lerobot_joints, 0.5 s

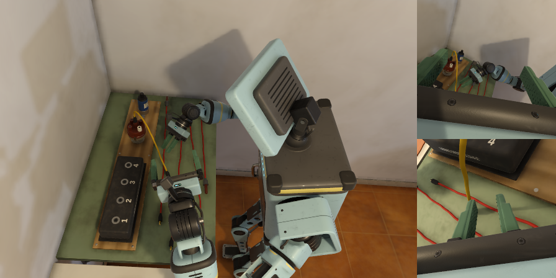R joints 19 42 -9 109 75 -60 -21, 476 -257 116, 50 64 -59, 66 -72 -23, 29. L joints 71 45 -24 121 -71 53 0, 405 100 535, 21 -97 -7, -96 -22 19, 110. Torso joints 501. Base. Camera 359 615 1266, -5 -63 -77, -100 -2 9
{"right_j1.pos": 19.2, "right_j2.pos": 42.1, "right_j3.pos": -9.0, "right_j4.pos": 108.7, "right_j5.pos": 74.7, "right_j6.pos": -59.7, "right_j7.pos": -20.6, "right_grip.pos": 27, "left_j1.pos": 71.4, "left_j2.pos": 44.6, "left_j3.pos": -24.2, "left_j4.pos": 120.9, "left_j5.pos": -71.4, "left_j6.pos": 52.8, "left_j7.pos": -0.1, "left_grip.pos": 100, "t1.pos": 500.9, "forward.pos": 0.0, "left.pos": 0.0, "turn_left.pos": 0.0}

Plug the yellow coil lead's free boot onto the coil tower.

{"right_j1.pos": 18.7, "right_j2.pos": 38.4, "right_j3.pos": -15.5, "right_j4.pos": 105.1, "right_j5.pos": 78.2, "right_j6.pos": -61.5, "right_j7.pos": -27.7, "right_grip.pos": 27, "left_j1.pos": 71.3, "left_j2.pos": 44.6, "left_j3.pos": -24.3, "left_j4.pos": 120.9, "left_j5.pos": -71.4, "left_j6.pos": 52.8, "left_j7.pos": -0.1, "left_grip.pos": 100, "t1.pos": 500.9, "forward.pos": 0.0, "left.pos": 0.0, "turn_left.pos": 0.0}
